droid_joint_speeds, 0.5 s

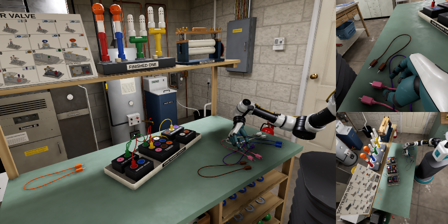R joints 17 43 100 102 -101 -12, 372 -252 42, -56 42 -71, 60 80 0, 16, tips 15 25 124, 15 69 125, 7 43 74, -10 40 66, -21 39 59. Torso joints 326. Base. Camera 291 670 547, 46 -83 -32, -88 -47 -6

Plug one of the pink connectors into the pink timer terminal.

[-0.18, -0.04, 0.16, -0.06, 0.10, 0.00, 0.83, 0.000, 0.000, 0.000, 0.000, 0.000, 0.000, 0.000, 0.000, 0.000, 0.000, 0.000, 0.000, 0.000, 0.000, 0.000, 0.000, 0.000, 0.000, 0.000]
